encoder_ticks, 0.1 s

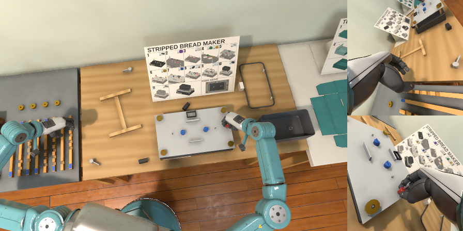R joints 101 50 -85 72 109 -61 -35, 633 -280 110, 1 1 -100, 61 79 2, 0, tips 13 41 123, 27 60 126, 6 49 122. L joints 111 100 -88 120 103 -64 -15, 418 402 143, 0 0 -100, -83 56 0, 35, tips 15 -22 124, 24 -72 125, 6 -72 125. Torso joints 213. Base. Camera 268 -124 1195, 31 8 -95, 26 -97 0
3195,2617,1080,2869,3287,1352,1646,0,13,41,123,27,60,126,6,49,122,3312,3181,1046,3409,3225,1320,1874,35,15,-22,124,24,-72,125,6,-72,125,213,0,0,2048

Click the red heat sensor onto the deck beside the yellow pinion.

3193,2613,1079,2866,3285,1355,1645,0,17,60,115,22,47,121,5,44,119,3312,3179,1046,3407,3224,1320,1874,35,16,-21,124,24,-72,125,7,-72,125,213,0,0,2048
